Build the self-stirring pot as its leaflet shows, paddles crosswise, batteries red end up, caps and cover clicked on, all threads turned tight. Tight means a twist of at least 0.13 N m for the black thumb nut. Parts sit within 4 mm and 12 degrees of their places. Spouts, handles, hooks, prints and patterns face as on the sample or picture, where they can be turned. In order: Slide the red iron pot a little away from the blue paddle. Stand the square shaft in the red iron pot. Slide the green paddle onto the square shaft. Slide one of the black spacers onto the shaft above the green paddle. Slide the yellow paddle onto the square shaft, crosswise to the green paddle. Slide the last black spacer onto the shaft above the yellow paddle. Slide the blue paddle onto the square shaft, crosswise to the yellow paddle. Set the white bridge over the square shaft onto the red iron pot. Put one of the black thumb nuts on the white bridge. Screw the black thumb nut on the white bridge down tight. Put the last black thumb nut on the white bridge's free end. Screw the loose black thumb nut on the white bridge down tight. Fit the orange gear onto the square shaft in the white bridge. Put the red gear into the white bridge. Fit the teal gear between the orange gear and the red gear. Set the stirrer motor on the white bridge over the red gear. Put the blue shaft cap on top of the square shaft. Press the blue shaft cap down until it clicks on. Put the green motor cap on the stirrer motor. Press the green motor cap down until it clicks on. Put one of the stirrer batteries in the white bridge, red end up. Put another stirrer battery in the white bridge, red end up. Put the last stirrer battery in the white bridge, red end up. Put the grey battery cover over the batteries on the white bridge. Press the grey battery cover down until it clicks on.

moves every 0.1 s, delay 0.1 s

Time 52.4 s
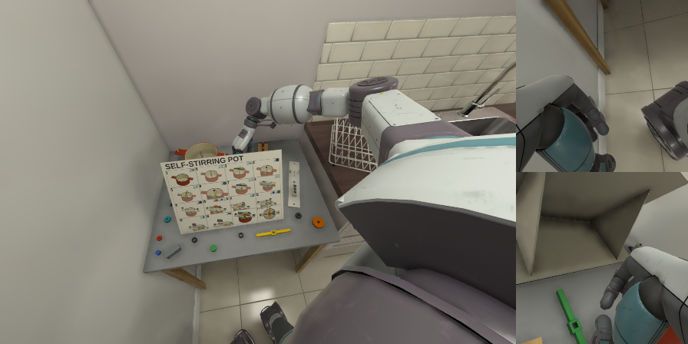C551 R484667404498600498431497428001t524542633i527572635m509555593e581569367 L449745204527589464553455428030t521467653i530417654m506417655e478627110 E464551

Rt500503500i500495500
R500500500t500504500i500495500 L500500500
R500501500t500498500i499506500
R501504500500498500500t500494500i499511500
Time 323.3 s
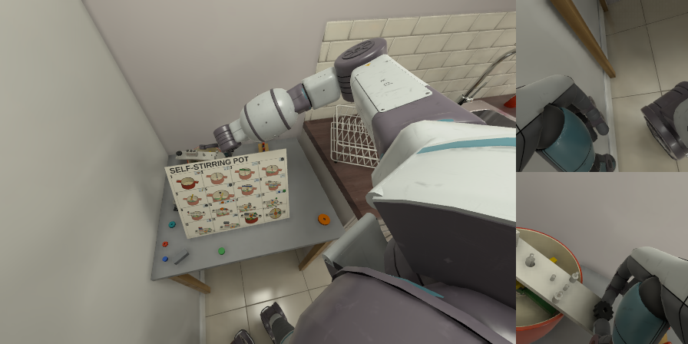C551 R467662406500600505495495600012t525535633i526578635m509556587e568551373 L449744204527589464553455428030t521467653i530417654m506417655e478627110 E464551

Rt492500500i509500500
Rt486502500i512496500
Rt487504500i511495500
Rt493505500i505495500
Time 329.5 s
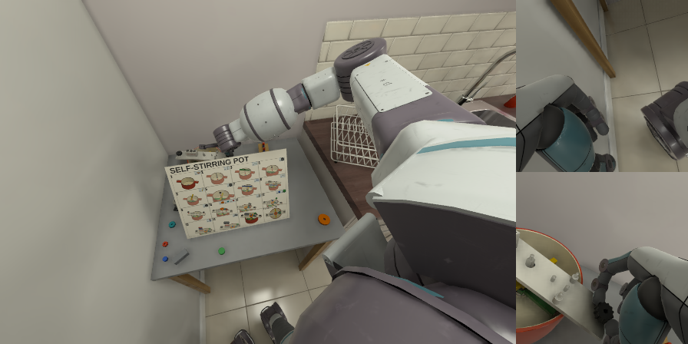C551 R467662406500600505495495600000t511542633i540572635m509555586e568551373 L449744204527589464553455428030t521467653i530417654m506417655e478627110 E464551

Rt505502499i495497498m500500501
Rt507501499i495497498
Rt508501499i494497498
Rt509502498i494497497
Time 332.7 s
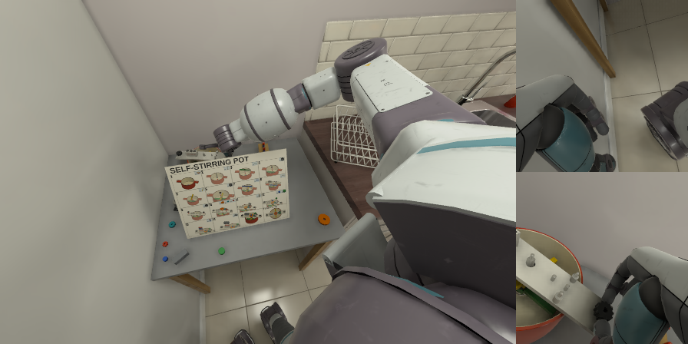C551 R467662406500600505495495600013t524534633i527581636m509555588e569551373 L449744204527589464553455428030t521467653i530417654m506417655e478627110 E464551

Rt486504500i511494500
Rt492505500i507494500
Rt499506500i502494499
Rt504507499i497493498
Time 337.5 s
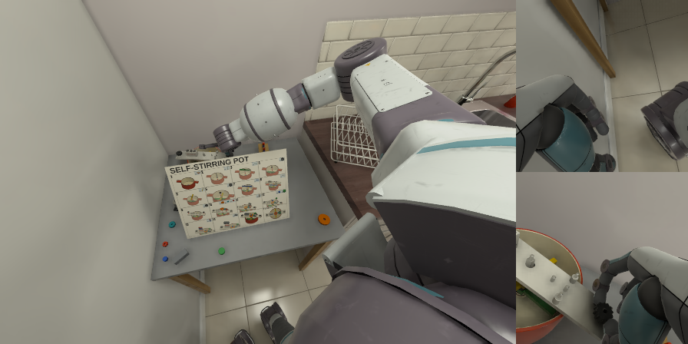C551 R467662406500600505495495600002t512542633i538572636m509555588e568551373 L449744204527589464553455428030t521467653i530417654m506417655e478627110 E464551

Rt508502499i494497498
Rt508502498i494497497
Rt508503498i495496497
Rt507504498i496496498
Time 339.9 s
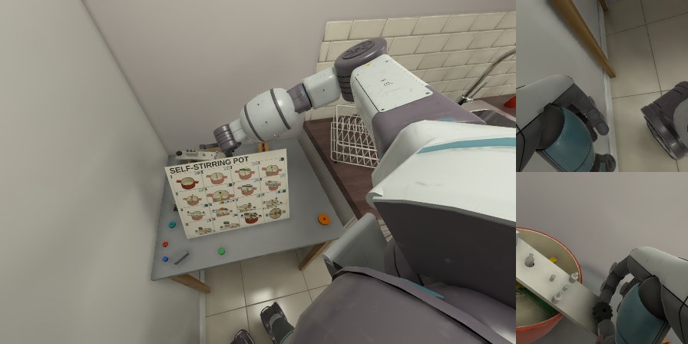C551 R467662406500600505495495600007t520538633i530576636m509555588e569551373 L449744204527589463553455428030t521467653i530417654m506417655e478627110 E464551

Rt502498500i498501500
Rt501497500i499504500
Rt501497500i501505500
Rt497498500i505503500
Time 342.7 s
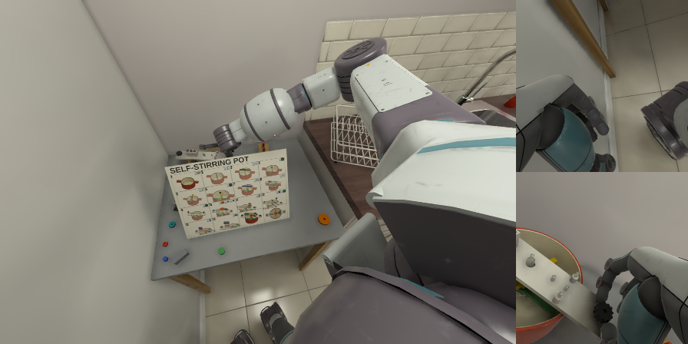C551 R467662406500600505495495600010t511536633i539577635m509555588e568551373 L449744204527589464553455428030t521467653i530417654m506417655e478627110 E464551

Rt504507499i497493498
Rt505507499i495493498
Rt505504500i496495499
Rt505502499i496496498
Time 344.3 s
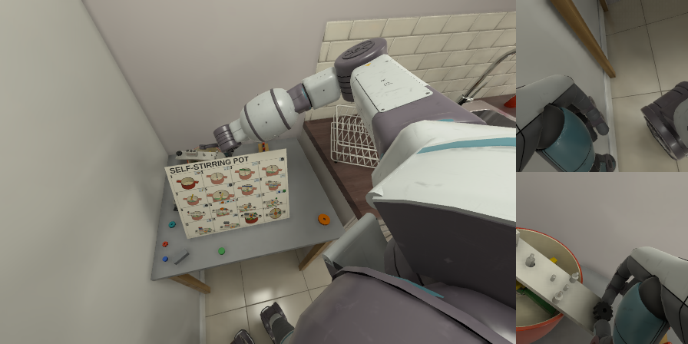C551 R467662406500600505495495600013t524534633i527580636m509555588e569551373 L449744204527589464553455428030t521467653i530417654m506417655e478627110 E464551

Rt486503500i513495500
Rt489505500i509494500
Rt496506499i503494499
Rt502507499i498493498
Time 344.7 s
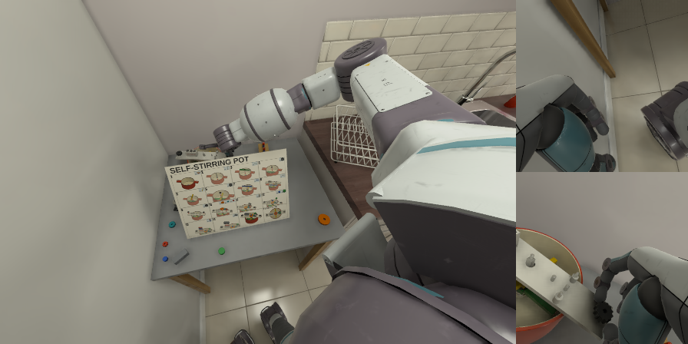C551 R467662406500600505495495600008t509537633i540576636m509555588e568551373 L449744204527589464553455428030t521467653i530417654m506417655e478627110 E464551

Rt506507499i496493498
hold
Rt505503499i496496498
Rt505502499i495497498
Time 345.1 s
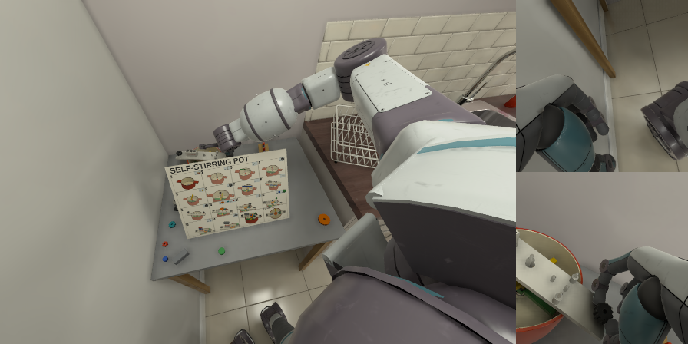C551 R467662406500600505495495600000t511543633i539572635m509555588e569551373 L449744204527589464553455428030t521467653i530417654m506417655e478627110 E464551

Rt507501499i495497498
Rt507501499i494497498
Rt508502498i494497497
Rt508502498i494497497
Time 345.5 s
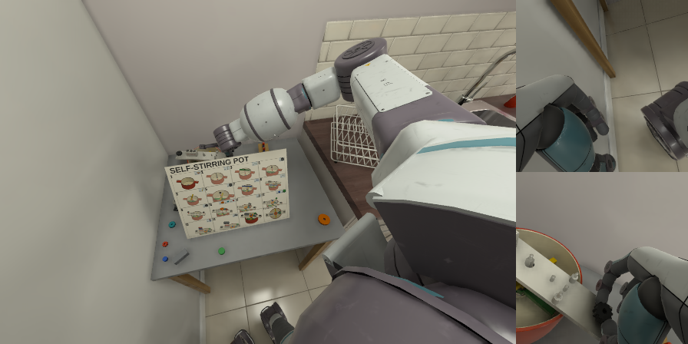C551 R467662406500600505495495600005t515540633i535574636m509555588e569551373 L449744204527589464553455428030t521467653i530417654m506417655e478627110 E464551

Rt508503498i495496497
Rt507504498i497496498
Rt503498500i498501500
Rt502497500i500504500
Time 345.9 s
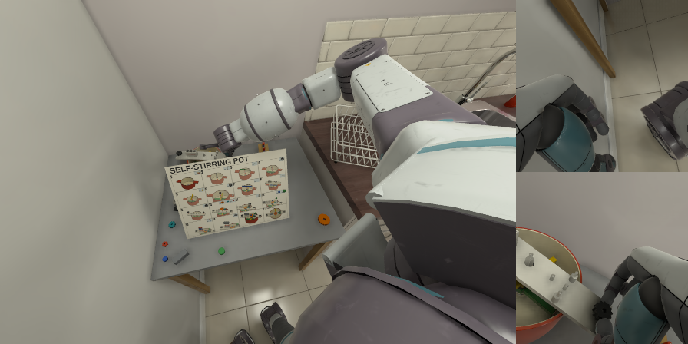C551 R467662406500600505495495600008t523537633i527576635m509555588e569551373 L449744204527589464553455428030t521467653i530417654m506417655e478627110 E464551

Rt501497500i501505500
Rt497498500i503503500
Rt491500500i508499500
Rt487502500i512496500
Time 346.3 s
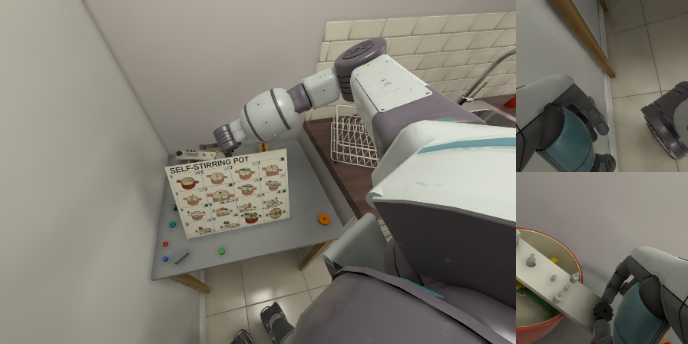C551 R467662406500600505495495600014t523534633i528581635m509555588e569551373 L449744204527589464553455428030t521467653i530417654m506417655e478627110 E464551

Rt487505500i511494500
Rt493505500i506494499
Rt500506500i500493499
Rt505507499i496493498
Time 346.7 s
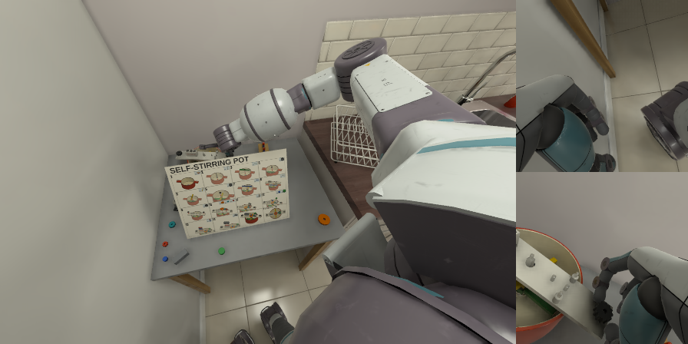C551 R467662406500600505495495600007t508538633i541575635m509555588e568551373 L449744204527589464553455428030t521467653i530417654m506417655e478627110 E464551

Rt505507499i495493498
Rt504504499i496495498
Rt504503499
Rt505502499i497496498
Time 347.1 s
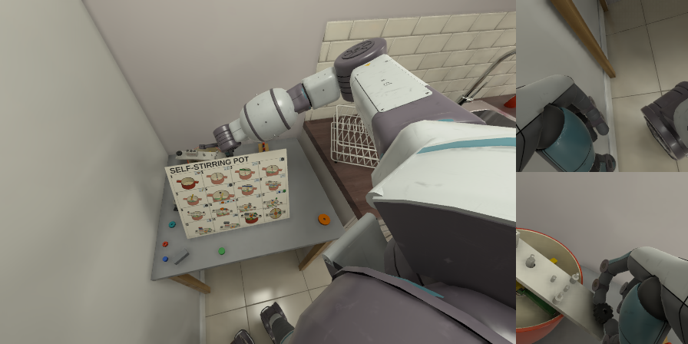C551 R467662406500600505495495600000t511543633i539572635m509555588e568551373 L449744204527589464553455428030t521467653i530417654m506417655e478627110 E464551

Rt505502499i496497498
Rt505502499i495497498
Rt505502499
Rt505503499i496496498
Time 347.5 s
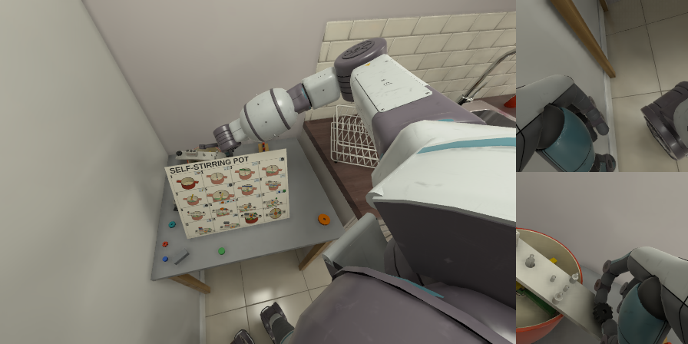C551 R467662406500600505495495600004t514540633i536574636m509555588e568551373 L449744204527589464553455428030t521467653i530417654m506417655e478627110 E464551

Rt505503498
hold
Rt500497500i501502499
Rt498497500i502504499
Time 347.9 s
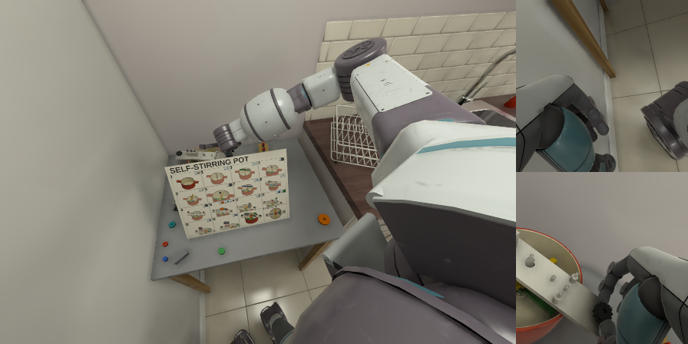C551 R467662406500600505495495600006t517538633i533575636m509555588e569551373 L449744204527589463553455428030t521467653i530417654m506417655e478627110 E464551

Ri502503499
Rt496499500i504501500
Rt494501500i505498500
Rt493502500i506497500
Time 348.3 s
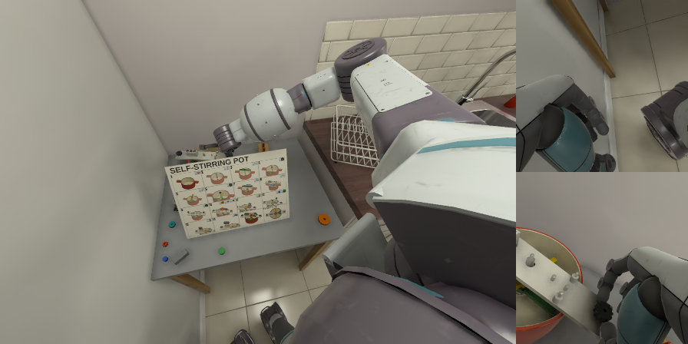C551 R467662406500600505495495600011t514536633i536579635m509555588e569551373 L449744204527589464553455428030t521467653i530417654m506417655e478627110 E464551

Rt496503500i503496500
Rt500505500i500495500
Rt504507499i497494499
Rt505507499i495493498
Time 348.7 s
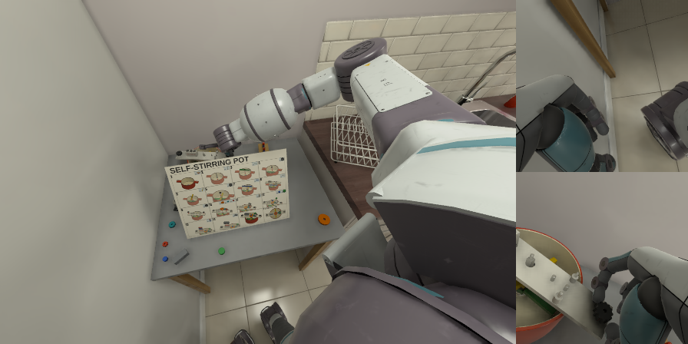C551 R467662406500600505495495600005t508539633i541574635m509555588e568551373 L449744204527589464553455428030t521467653i530417654m506417655e478627110 E464551

Rt505504499
hold
hold
hold
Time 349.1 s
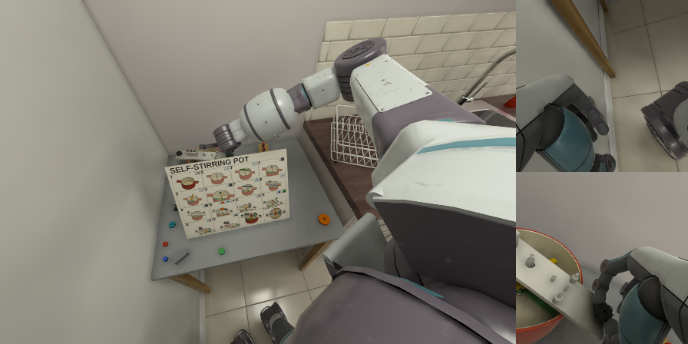C551 R467662406500600505495495600001t512542633i539572636m509555588e568551373 L449744204527589464553455428030t521467653i530417654m506417655e478627110 E464551

Ri497496498
hold
Rt504503499
hold
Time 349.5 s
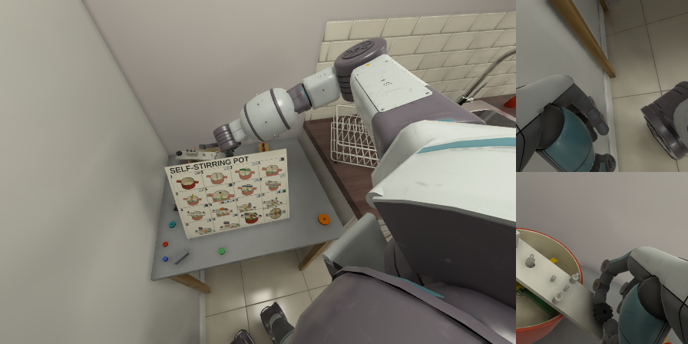C551 R467662406500600505495495600001t512542633i538573636m509555588e568551373 L449744204527589464553455428030t521467653i530417654m506417655e478627110 E464551

hold
Rt502503499
Rt499500499i500499498
Rt496496500i502502499
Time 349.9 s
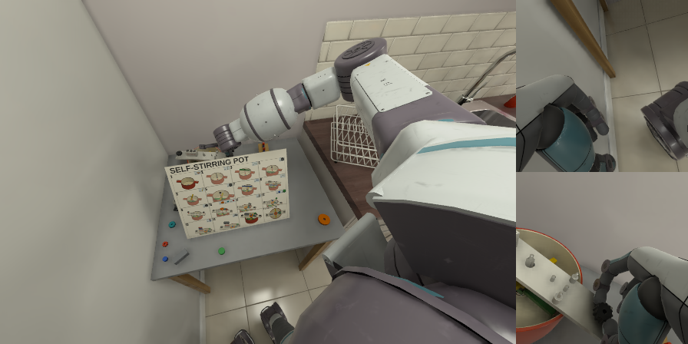C551 R467662406500600505495495600002t513541633i538573636m509555588e569551373 L449744204527589464553455428030t521467653i530417654m506417655e478627110 E464551

Rt497496500i502503500
Rt502495500i498504500
Rt508496500i492505500
Rt512496500i489505500
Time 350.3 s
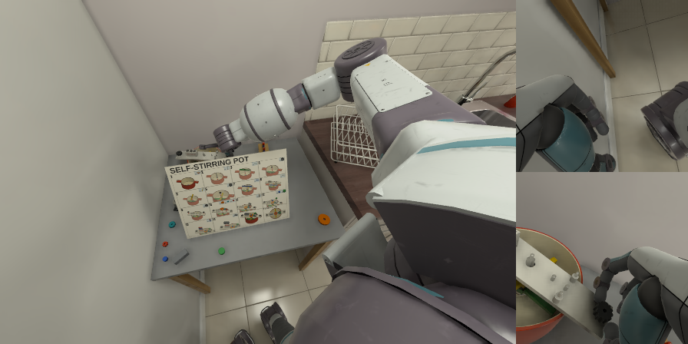C551 R467662406500600505495495600009t512537633i538577635m509555588e568551373 L449744204527589464553455428030t521467653i530417654m506417655e478627110 E464551

Rt501500500i499500500
Rt499500500i502500500m500500501
Rt503499500i496503500m500500504
Rt507498500i492504500m500500505
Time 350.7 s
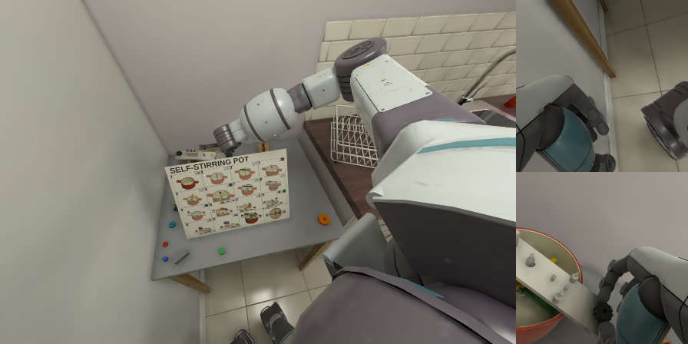C551 R467662406500600505495495600012t517535633i534580635m509555589e569551373 L449744204527589464553455428030t521467653i530417654m506417655e478627110 E464551

Rt506502500i494498500
Rt503505500i498495500
Ri500495500
Rt500499500i500495500
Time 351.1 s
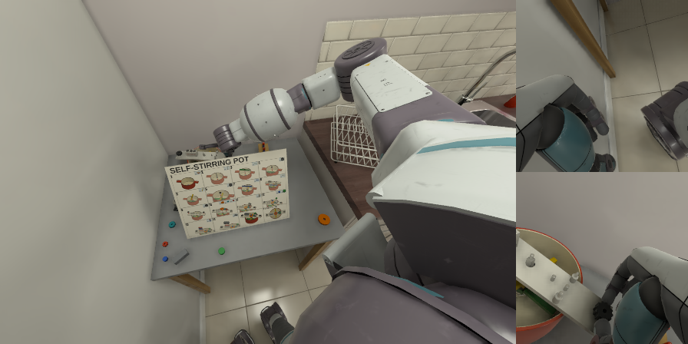C551 R467662406500600505495495600010t524536633i526579636m509555593e568551373 L449744204527589464553455428030t521467653i530417654m506417655e478627110 E464551

Rt500500499i500499499m500500499
Rt501502498i501497498m500499497
Rt501504498m500499496
Rt501505499i501496499m500500496
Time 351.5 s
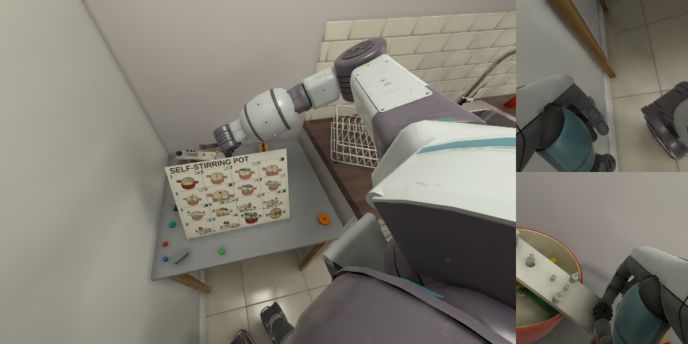C551 R467662406500600505495495600010t524536633i527577635m509554591e569551373 L449744204527589463553455428030t521467653i530417654m506417655e478627110 E464551

Ri500496499m500500496
Rm500500496
Rm500500496
Rm500500496
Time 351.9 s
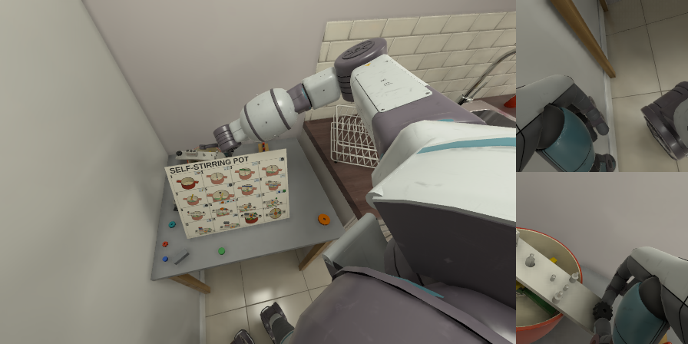C551 R467662406500600505495495600009t524536633i526577635m509554586e569551373 L449744204527589464553455428030t521467653i530417654m506417655e478627110 E464551

hold
Rm500500496
hold
hold
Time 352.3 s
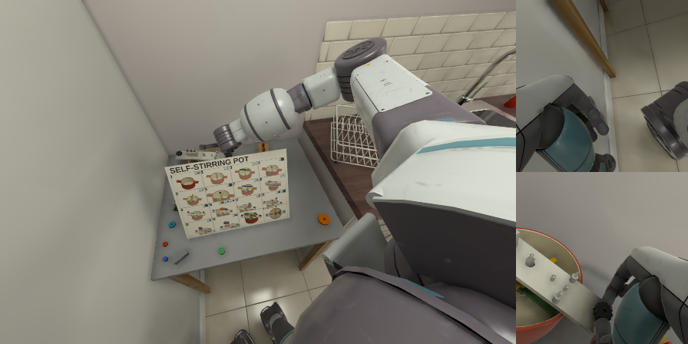C551 R467662406500600505495495600009t524536633i526577635m509554581e569551373 L449744204527589464553455428030t521467653i530417654m506417655e478627110 E464551

Rm500501498
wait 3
Rm500500501
Rt500499500i500503500m500500502
Rt500497500i501505500m500500503
Rt496498500i504504500m500500503
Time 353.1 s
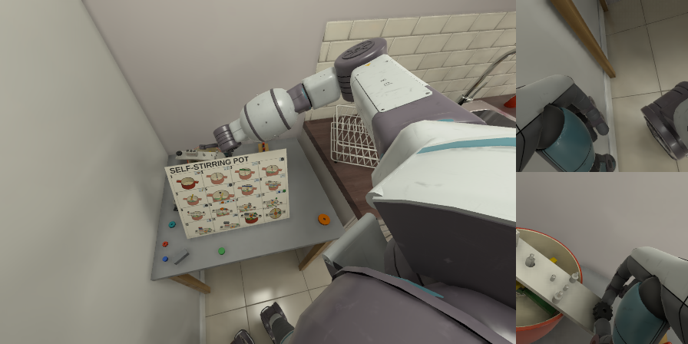C551 R467662406500600505495495600011t524535633i526579635m509555580e569551373 L449744204527589464553455428030t521467653i530417654m506417655e478627110 E464551

Rt490500500i509500500m500500503
Rt486503500i512495500m500500503
Rt488505500i511494500
Rt495506500i505494500m500500502
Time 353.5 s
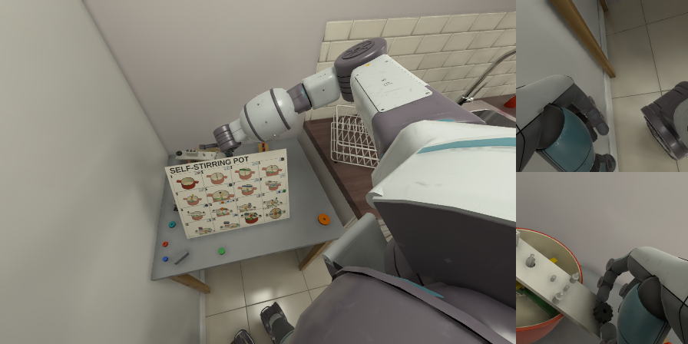C551 R467662406500600505495495600011t512536633i538578636m509555584e569551373 L449744204527589464553455428030t521467653i530417654m506417655e478627110 E464551

Rt501507499i499493499
Rt505507499i496493498
Rt506505499i496494498m500500501
Ri496496498
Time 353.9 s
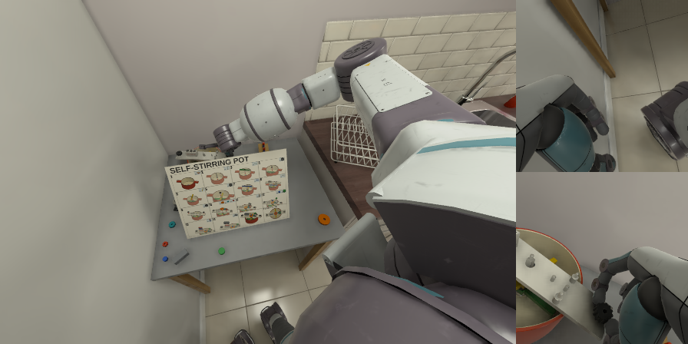C551 R467662406500600505495495600000t511543633i540572635m509555585e568551373 L449744204527589464553455428030t521467653i530417654m506417655e478627110 E464551

Rt505502499i496497498
Rt506501499i495497498m500500501
Rt507501499i494497498
Rt508502499i494497498
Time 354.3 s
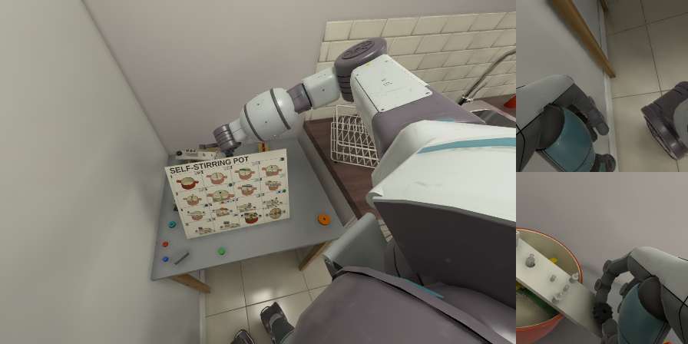C551 R467662406500600505495495600004t514541633i536574636m509555587e568551373 L449744204527589464553455428030t521467653i530417654m506417655e478627110 E464551

Rt508502498i494497497
Rt508503498i495496497
Rt507504498i496496498
Rt503499500i497501500
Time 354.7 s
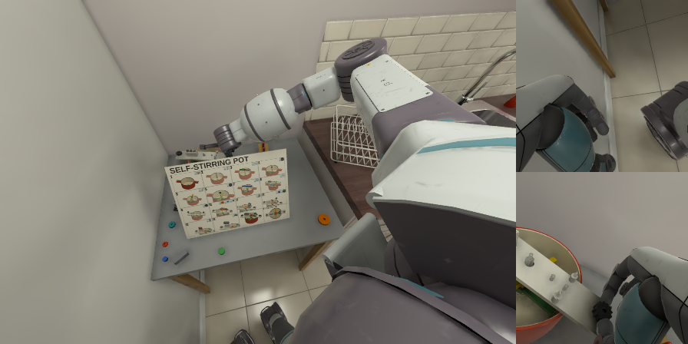C551 R467662406500600505495495600008t521537633i528576635m509555587e569551373 L449744204527589463553455428030t521467653i530417654m506417655e478627110 E464551

Rt502498500i499504500
Rt501497500i500505500
Rt499498500i503503500
Rt493499500i508500500
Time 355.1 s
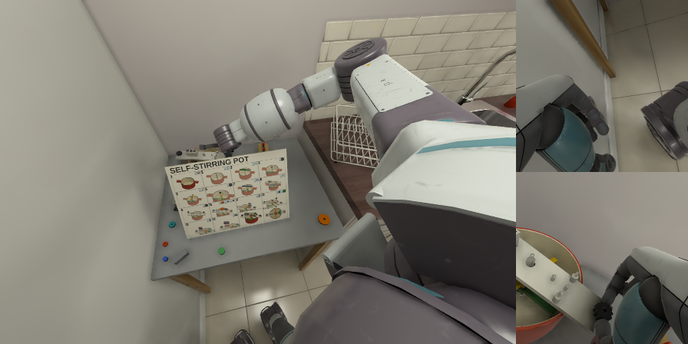C551 R467662406500600505495495600013t523535633i526581636m509555587e569551373 L449744204527589464553455428030t521467653i530417654m506417655e478627110 E464551

Rt488502500i512497500
Rt487504500i512494500
Rt492505500i507494500
Rt498506500i501494499
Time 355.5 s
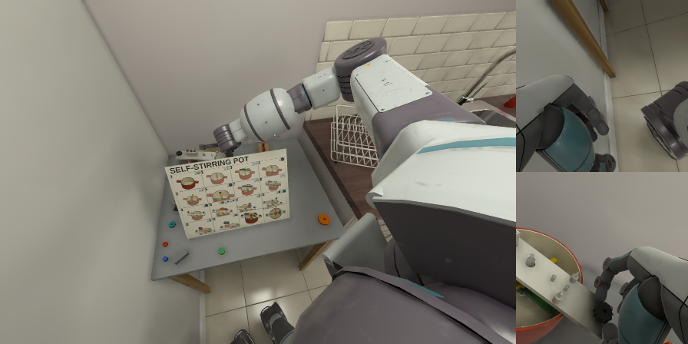C551 R467662406500600505495495600009t510537633i541577636m509555587e568551373 L449744204527589464553455428030t521467653i530417654m506417655e478627110 E464551

Rt503507499i496493498
Rt505508499i495493498
Rt505504499i496495498
Rt505502499i496496498
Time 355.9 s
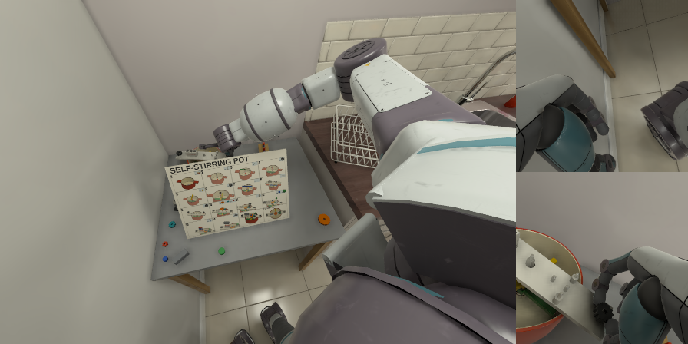C551 R467662406500600505495495600000t511543633i539572636m509555587e568551373 L449744204527589464553455428030t521467653i530417654m506417655e478627110 E464551

Rt506501499i496497498
Rt507501499i495497498
Rt508502498i494497497
Rt508502498i494497497
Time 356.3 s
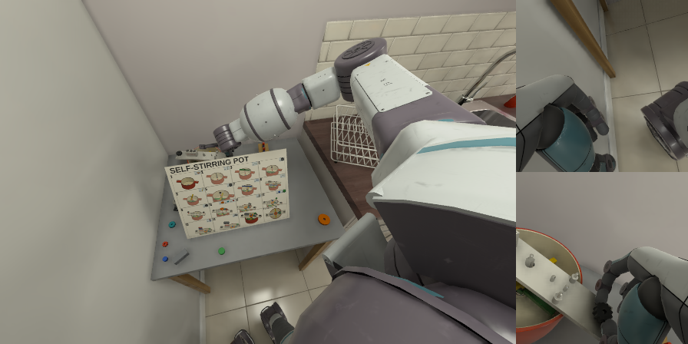C551 R467662406500600505495495600005t515540634i535575636m509555587e568551373 L449744204527589464553455428030t521467653i530417654m506417655e478627110 E464551

Rt508503498i494497498
Rt507504498i495496498
Rt506505498
Rt502499500i498502500
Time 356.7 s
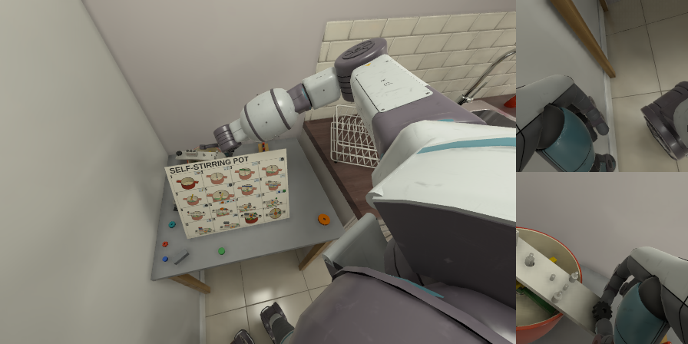C551 R467662406500600505495495600009t523537633i527577636m509555587e569551373 L449744204527589464553455428030t521467653i530417654m506417655e478627110 E464551

Rt501497500i500505500
Rt500497500i501505500
Rt495499500i505502500
Rt489501500i510498500
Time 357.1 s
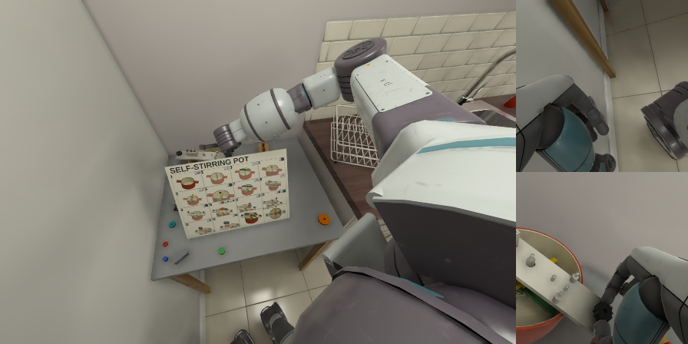C551 R467662406500600505495495600014t523534633i527581636m509555587e569551373 L449744204527589464553455428030t521467653i530417654m506417655e478627110 E464551

Rt486504500i513495500
Rt489505500i509494500
Rt496506499i504494499
Rt502507499i498493498
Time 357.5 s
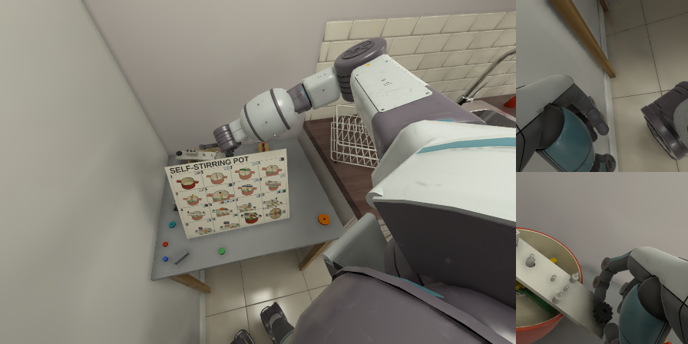C551 R467662406500600505495495600007t508538633i541576636m509555587e568551373 L449744204527589464553455428030t521467653i530417654m506417655e478627110 E464551

Rt505507499i495493498
Rt506504499
hold
Rt505502499i496496498
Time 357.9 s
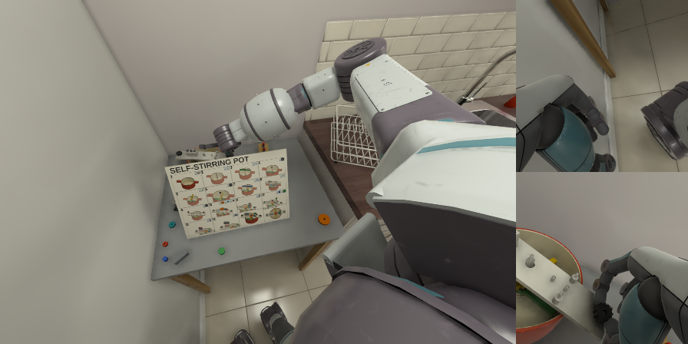C551 R467662406500600505495495600001t511543633i538573636m509555587e568551373 L449744204527589464553455428030t521467653i530417654m506417655e478627110 E464551

Rt506502499i496497498
Rt507501499i495497498
Rt508501499i494497498
Rt508502498i494497497
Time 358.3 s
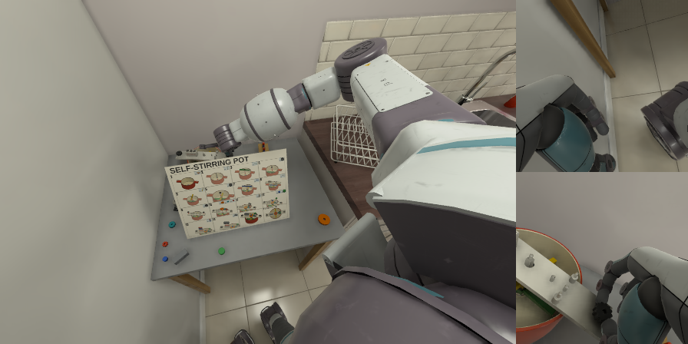C551 R467662406500600505495495600005t515540633i534575636m509555587e569551373 L449744204527589464553455428030t521467653i530417654m506417655e478627110 E464551

Rt508503498i495496497
Ri497496498
Rt503499500i498501500
Rt502498500i500504500
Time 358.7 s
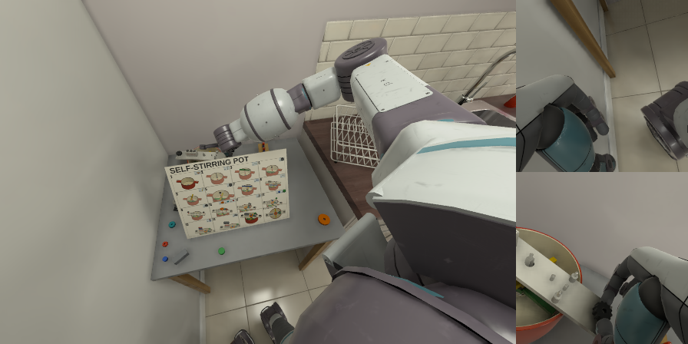C551 R467662406500600505495495600009t522537633i528577636m509555587e569551373 L449744204527589464553455428030t521467653i530417654m506417655e478627110 E464551

Rt501497500i501505500
Rt497498500i503503500
Rt492500500i508499500
Rt488502500i511496500
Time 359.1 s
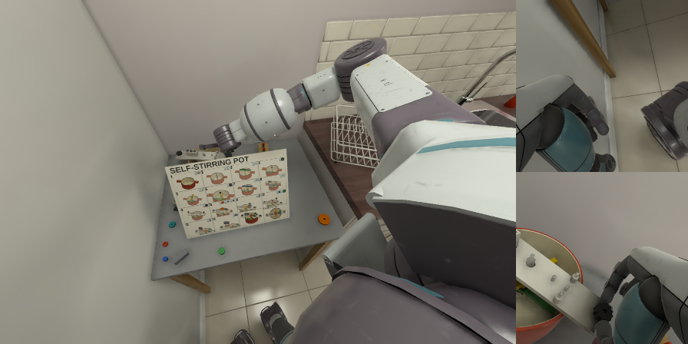C551 R467662406500600505495495600014t521534633i530582636m509555587e569551373 L449744204527589464553455428030t521467653i530417654m506417655e478627110 E464551

Rt488504500i510494500
Rt493505500i505494499
Rt500507500i500494499
Rt505508499i496493498
